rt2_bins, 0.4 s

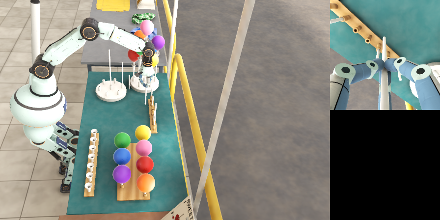R 566 -121 237, -1 -2 -100, -6 100 -1, 3, tips 0 -9 145, 7 4 146, -9 5 146. Base. Camera 143 -1703 1435, 26 72 -65, 96 -27 8

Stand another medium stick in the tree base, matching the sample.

0 69 177 135 130 128 123 254 128 128 128 128 128 128 128 128 128 128 128 128
